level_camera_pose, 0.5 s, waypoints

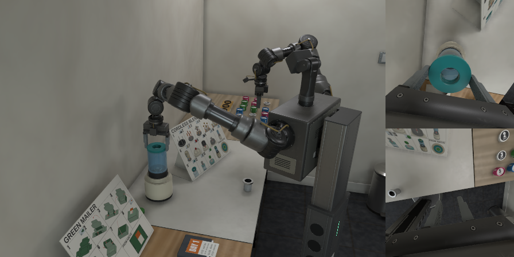R 371 767 2002, 0 100 0, 22 0 98, 36. L -169 822 1589, -1 100 0, 96 1 -26, 93. Base. Camera 1092, 0 42 91, 100 0 0
R593692750500600500522500598036 L458705647499600500596501474093 B500500500

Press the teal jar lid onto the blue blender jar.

R593692751500600500522500598036 L458704647499600500596500474083
